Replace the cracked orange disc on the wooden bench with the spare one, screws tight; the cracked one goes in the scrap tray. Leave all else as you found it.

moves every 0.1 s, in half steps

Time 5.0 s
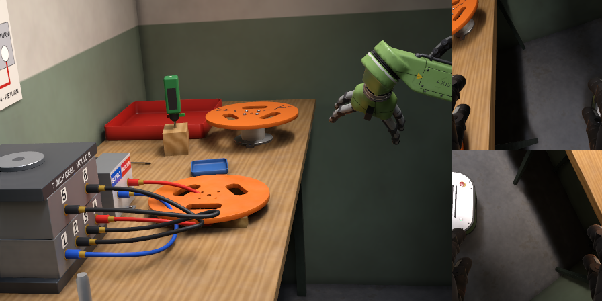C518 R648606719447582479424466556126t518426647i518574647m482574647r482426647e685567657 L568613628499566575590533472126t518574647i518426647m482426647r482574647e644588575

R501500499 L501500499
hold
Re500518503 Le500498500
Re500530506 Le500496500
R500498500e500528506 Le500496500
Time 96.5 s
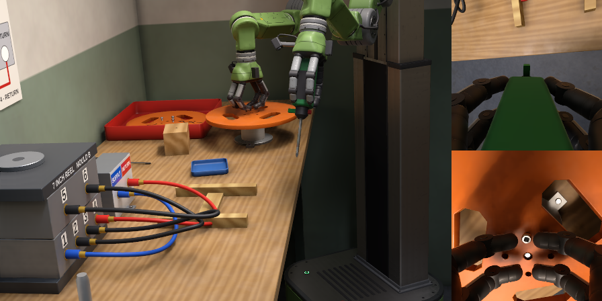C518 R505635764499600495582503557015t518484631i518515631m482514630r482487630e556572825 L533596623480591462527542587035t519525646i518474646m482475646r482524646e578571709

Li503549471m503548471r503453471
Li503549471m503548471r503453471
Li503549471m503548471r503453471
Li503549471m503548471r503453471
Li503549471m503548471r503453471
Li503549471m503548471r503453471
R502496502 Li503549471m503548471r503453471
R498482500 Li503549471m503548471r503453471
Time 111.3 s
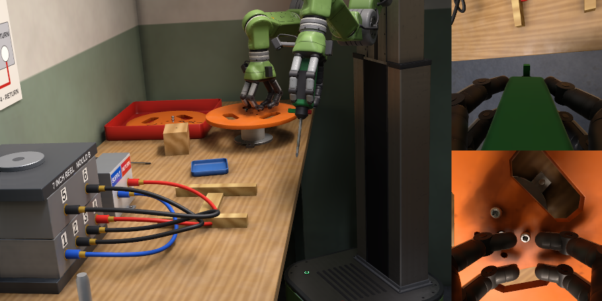C518 R515635762499600493582504556016t519483631i518516631m482516631r482484631e559572830 L533596623480591462527542587035t519525646i518474646m482475646r482524646e578571709

R498482502 Li504549471m504548471r504453471
R489470502500504500500 Li504549471m504548471r504453471
R461474502497512504500 Li504549471m504548471r504453471
R430484502495520505500 Li504549471m504548471r504453471
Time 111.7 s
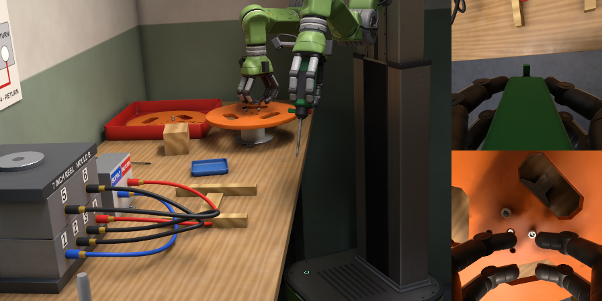C518 R511631762498600492585506553016t519483631i518516631m482516631r482484631e559571828 L533596623480591462527542587035t519525646i518474646m482475646r482524646e578571709

R409490505494526507500 Li504549471m504548471r504453471
R400490508494530509500 Li504549471m504548471r504453471
R399488516492530511500 Li504549471m504548471r504453471
R401488522491530512500 Li504549471m504548471r504453471
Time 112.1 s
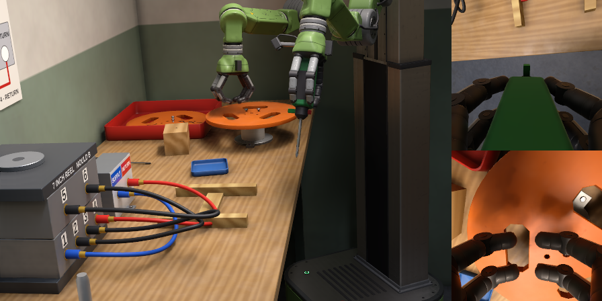C518 R490629763491599489593512534016t519483631i518516631m482516631r482484631e553572822 L533596623480591462527542587035t519525646i518474646m482475646r482524646e578571709

R402490528491530514500 Li504549471m504548471r504453471
R403494535491530514500 Li504549471m504548471r504453471
R405496541493530515500 Li504549471m504548471r504453471
R408498548493530513500 Li504549471m504548471r504453471
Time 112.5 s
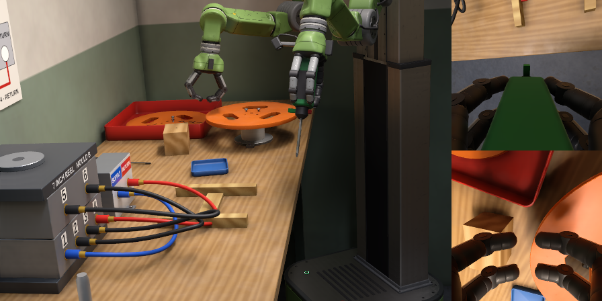C518 R469628770479597486597522512016t519483631i518516631m482516631r482484631e547574819 L533596623480591462527542587035t519525646i518474646m482475646r482524646e578571709

R413500555494532511500 Li504549471m504548471r504453471
R419500563494534509500 Li504549471m504548471r504453471
R426500570494536507500 Li504549471m504548471r504453471
R433498574495536503500 Li504549471m504548471r504453471
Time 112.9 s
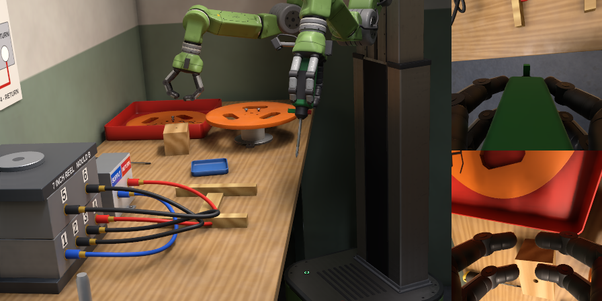C518 R450628783471595488595528487016t519483631i518516631m482516631r482484631e541575818 L533596623480591462527542587035t519525646i518474646m482475646r482524646e578571709

R447500577496536497500 Li504549471m504548471r504453471
R455502576497534493500 Li504549471m504548471r504453471
R468516573499534487500 Li504549471m504548471r504453471
R476528566499532485500 Li504549471m504548471r504453471
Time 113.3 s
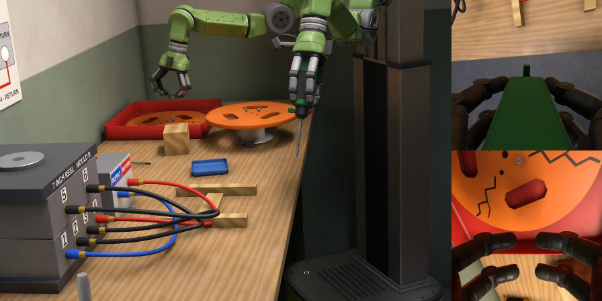C518 R440629798473596492590522463016t519483631i518516631m482516631r482484631e532574819 L533596623480591462527542587035t519525646i518474646m482475646r482524646e578571709

R485544562500530482500e458490505 Li504549471m504548471r504453471e498502498
R490556557498530479500 Li504549471m504548471r504453471
R495564552499528477500 Li504549471m504548471r504453471
R496564546501524478500 Lt498465483i504549471m504548471r504453471
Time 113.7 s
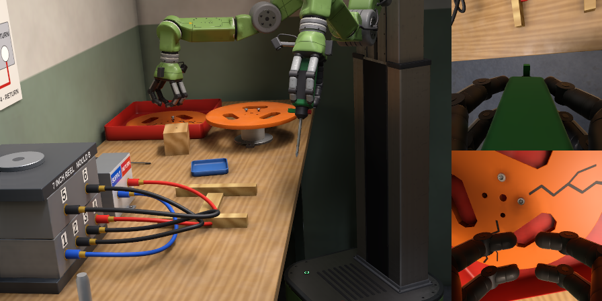C518 R438641811487599495582508443016t519483631i518516631m482516631r482484631e523573821 L533596623480591462527542587035t519525646i518474646m482475646r482524646e578571709

R499552535500518482500 Li504549471m504548471r504453471
R501534525500512490500 Li504549471m504548471r504453471
R501516513501508496500 Li504549471m504548471r504453471
R503504505 Lt500465483i504549471m504548471r504453471
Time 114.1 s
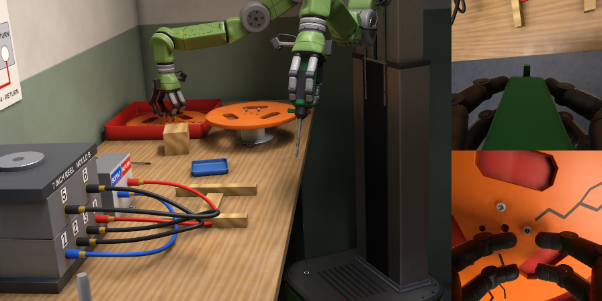C518 R438650816497600496576500435016t519483631i518516631m482516631r482484631e516573822 L533596623480591462527542587035t518525646i518474646m482475646r482524646e578571709

R502496500500500500500 Li504549471m504548471r504453471
Li504549471m504548471r504453471
Li504549471m504548471r504453471
Li504549471m504548471r504453471
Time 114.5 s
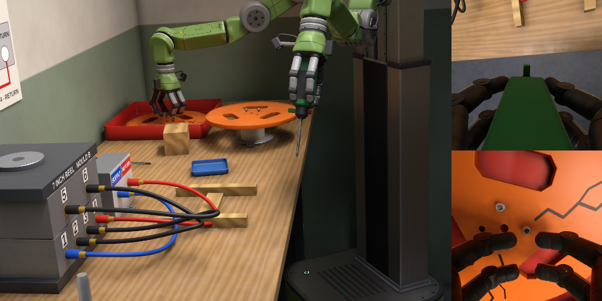C518 R438649816497600496576500435016t519483631i518516631m482516631r482484631e516572822 L533596623480591462527542587035t518525646i518474646m482475646r482524646e578571709

Li504549471m504548471r504453471
R502504502 Li504549471m504548471r504453471
R502514502 Li504549471m504548471r504453471
R504520503 Li504549471m504548471r504453471
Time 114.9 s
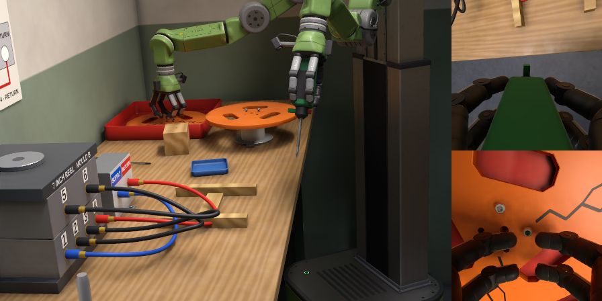C518 R438651816497600496576500435016t519483631i518516631m482516631r482484631e516573822 L533596623480591462527542587035t518525646i518474646m482475646r482524646e578571709

R504520501 Li504549471m504548471r504453471
R502514500 Li504549471m504548471r504453471
Li504549471m504548471r504453471
Li504549471m504548471r504453471
R502498502t499503500i500497500m500497500r500503500 Li504549471m504548471r504453471
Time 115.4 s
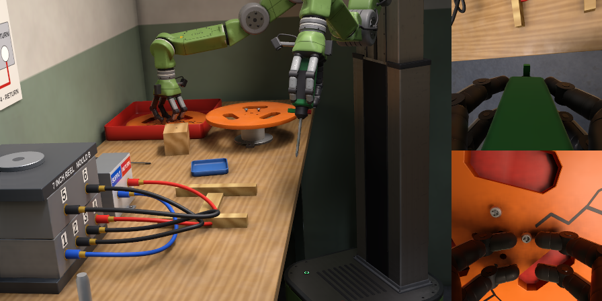C518 R438654816497600496576500435016t519484631i518516631m482516631r482484631e515573822 L533596623480591462527542587035t518525646i518474646m482475646r482524646e578571709

Rt499506500i500494500m500495500r500505500 Li504549471m504548471r504453471
Rm500495500r500505500 Li504549471m504548471r504453471
Rt500504500i500494500m500495500r500505500 Li504549471m504548471r504453471
Rt500499500i500499500m500495500r500505500 Li504549471m504548471r504453471
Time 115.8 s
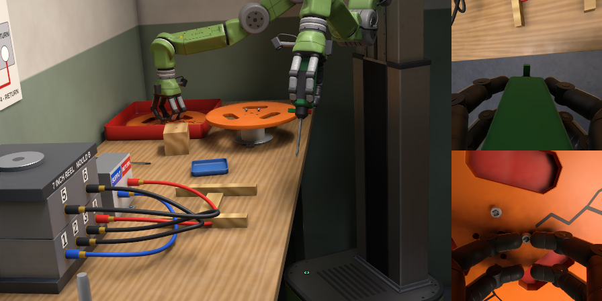C518 R438654816497600496576500435006t518489631i518511632m482510631r482490631e515573822 L533596623480591462527542587035t518525646i518474646m482475646r482524646e578571709

Ri500500499m500495500r500505500 Li504549471m504548471r504453471
Rt500499499i500500499m500495500r500505500 Li504549471m504548471r504453471
Rt500503498i500496498m500498498r500502498 Li504549471m504548471r504453471
Rt500505497i500492496m500496496r500504496 Li504549471m504548471r504453471
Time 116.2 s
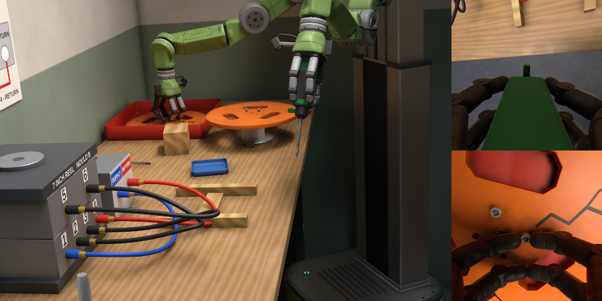C518 R438654816497600496576500435006t518488630i518510631m482507631r482493631e515573822 L533596623480591462527542587035t518525646i518474646m482475646r482524646e578571709

Ri500492497 Li504549471m504548471r504453471
Rt500504499m500496498r500504498 Li504549471m504548471r504453471
Rt500504498i500492496m500496498r500504498 Li504549471m504548471r504453471
Li504549471m504548471r504453471
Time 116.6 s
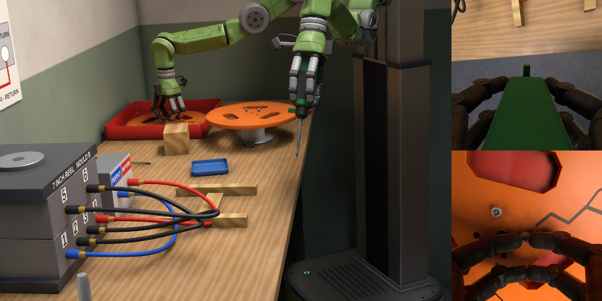C518 R438654816497600497576500435005t518489630i518510631m482506629r482494629e515573822 L533596623480591462527542587035t518525646i518474646m482475646r482524646e578571709

Li504549471m504548471r504453471
Li504549471m504548471r504453471
R502500502 Li504549471m504548471r503453471
R502492502 Li504549471m504548471r503453471
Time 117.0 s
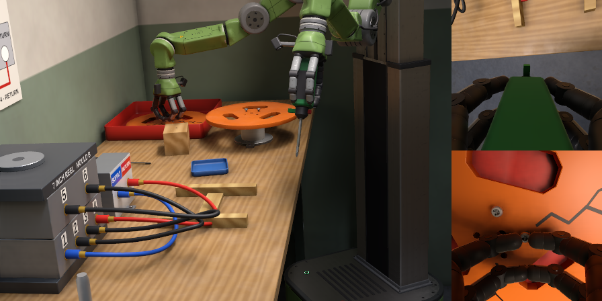C518 R438653816497600497576500435005t518489630i518510631m482506629r482494629e515573822 L533596623480591462527542587035t518525646i518474646m482475646r482524646e578571709

R502484500 Li504549471m504548471r503453471
R500478500 Li503549471m504548471r503453471
R502478500 Li503549471m503548471r503453471
R502468500 Li503549471m503548471r503453471
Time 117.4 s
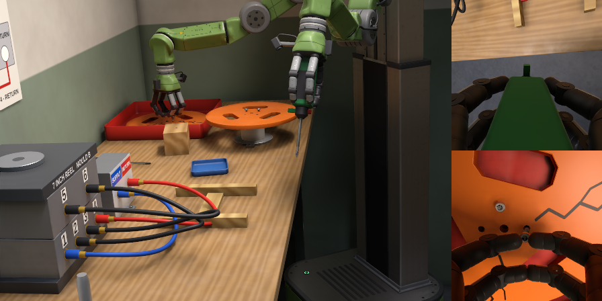C518 R438649816497600496576500435005t518488630i518510631m482506629r482494629e516573822 L533596623480591462527542587035t518525646i518474646m482475646r482524646e578571709

R507454495500496500500 Li503549471m503548471r503453471
R517436477500484500500 Li503549471m503548471r503453471
R531428458500474500500 Li503549471m503548471r503453471
R541430443500468500500 Li503549471m503548471r503453471
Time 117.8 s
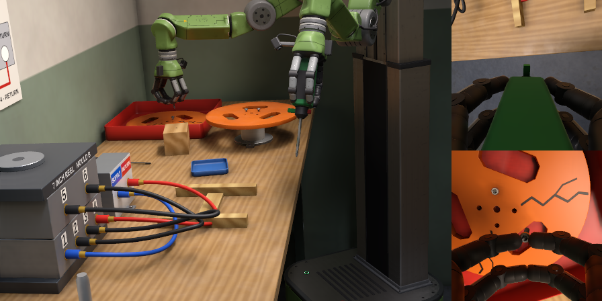C518 R442636810496600496584501446005t518488630i518510631m482506629r482494629e520571821 L533596623481591462527542587035t518525646i518474646m482475646r482524646e578571709

R546438436500464498500 Li503549471m503548471r503453471
R548454435500462498500 Li503549471m503548471r503453471
R550470435500464498500 Li503549471m503548471r503453471
R554486436500464498500 Li503549471m503548471r503453471
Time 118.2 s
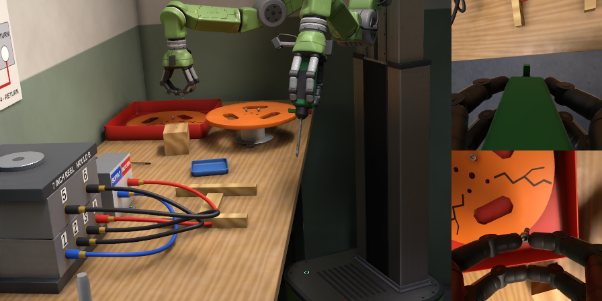C518 R452627795498600496595501470005t518488630i518510631m482506629r482494629e528569817 L533596623481591462527542587035t518525646i518474646m482475646r482524646e578571709

R557494434500464498500 Li503549471m503548471r503453471
R561500435498462498500 Li503549471m503548471r503453471
R565500436498462498500 Li503549471m503548471r503453471
R566500438498464500500 Li503549471m503548471r503453471
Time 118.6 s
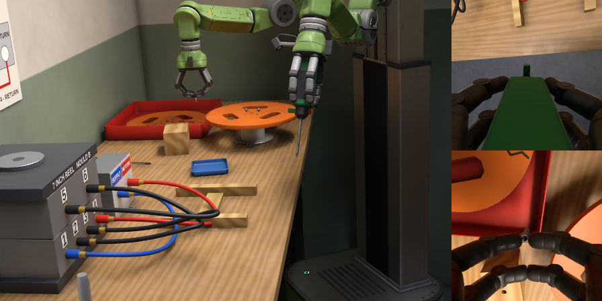C518 R465627781500600496600500497005t518488630i518510631m482506629r482494629e535569815 L533596623481591462527542587035t518525646i518474646m482475646r482524646e578571709

R570500439498464500500 Li503549471m503548471r503453471
R574498442498464498500 Li503549471m503548471r503453471
R577500445498464498500 Li503549471m503548471r503453471
R579502447498464500500 Li503549471m503548471r503453471
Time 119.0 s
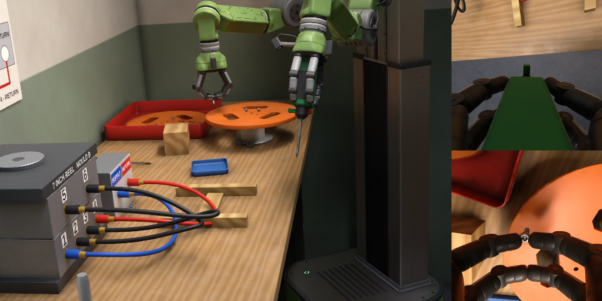C518 R479627769501600496598500520005t518488630i518510631m482506629r482494629e542570815 L533596623480591462527542587035t518525646i518474646m482475646r482524646e578571709

R580502449498464500500 Li503549471m503548471r503453471
R579502453498464498500 Li503549471m503548471r503453471
R578502457498466498500 Li503549471m503548471r503453471
R571502464498468498500 Li503549471m503548471r503453471
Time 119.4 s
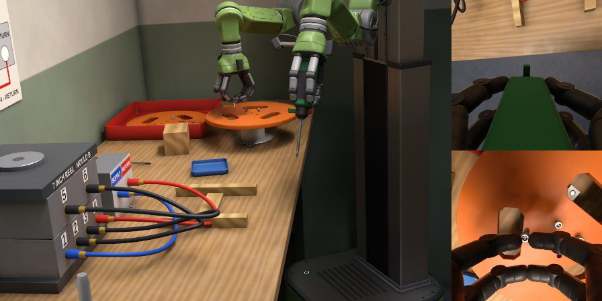C518 R498628757502600496588500548005t518488630i518510631m482506629r482494629e548570816 L533596623480591462527542587035t518525646i518474646m482475646r482524646e578571709

R557504471498474500500 Li503549471m503548471r503453471
R534514483498484500500 Li503549471m503548471r503453471
R513524495 Li503549471m503548471r503453471
R504518501 Li503549471m503548471r503453471
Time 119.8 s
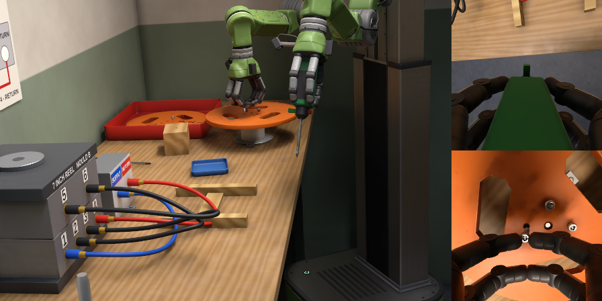C518 R504631754503600496582500557005t518488630i518510631m482506629r482494629e550571817 L533596623480591462527542587035t518525646i518474646m482475646r482524646e578571709

Li503549471m503548471r503453471
Li503549471m503548471r503453471
Li503549471m503548471r503453471
Li503549471m503548471r503453471
R501500504497500504500 Li503549471m503548471r503453471
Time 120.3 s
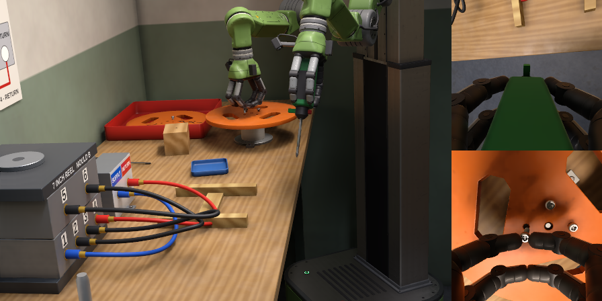C518 R504631754503600496583500556005t518488630i518510631m482506629r482494629e550572817 L533596623480591462527542587035t518525646i518474646m482475646r482524646e578571709

R501500504494500507500 Li503549471m503548471r503453471
R501500504494500509500 Li503549471m503548471r503453471
R503500505494500507500 Li503549471m503548471r503453471
R503500505 Li503549471m503548471r503453471
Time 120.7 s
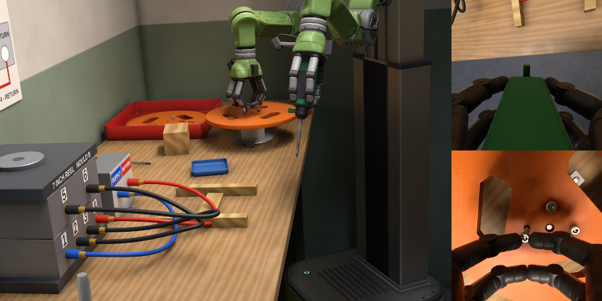C518 R504632754497600492582507556005t518488630i518510631m482506629r482494629e552573820 L533596623480591462527542587035t518525646i518474646m482475646r482524646e578571709

Li503549471m503548471r503453471
Li503549471m503548471r503453471
Li503549471m503548471r503453471
Li503549471m503548471r503453471
R502500502 Li503549471m503548471r503453471
R502502502 Li503549471m503548471r503453471
R502506502 Li503549471m503548471r503453471
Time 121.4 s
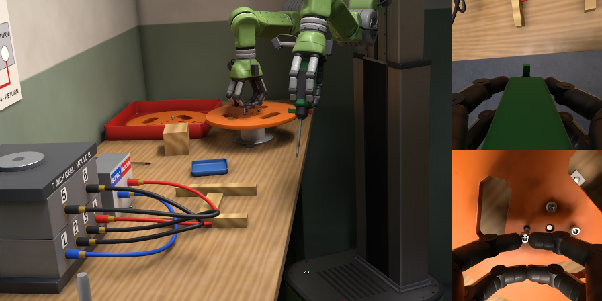C518 R504632754497600492582507556005t518488630i518510631m482506629r482494629e553573820 L533596623480591462527542587035t518525646i518474646m482475646r482524646e578571709

R500510502 Li503549471m503548471r503453471
Li503549471m503548471r503453471
Li503549471m503548471r503453471
R502498502 Li503549471m503548471r503453471
Li503549471m503548471r503453471
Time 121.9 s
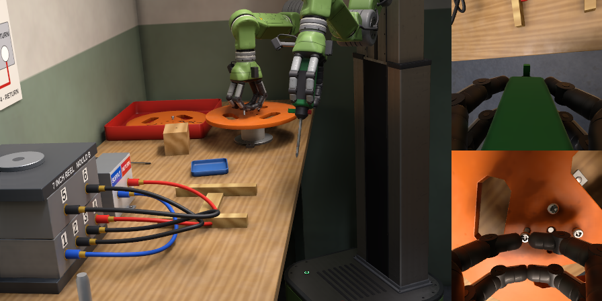C518 R504634754497600492582507556005t518488630i518510631m482506629r482494629e553573820 L533596623480591462527542587035t518525646i518474646m482475646r482524646e578571709

R502500502 Li503549471m503548471r503453471
R502508502 Li503549471m503548471r503453471
R502514502t500503499i500494497r500503499 Li503549471m503548471r503453471
R502510502t500501500i500498499m500499500r500501500 Li503549471m503548471r503453471
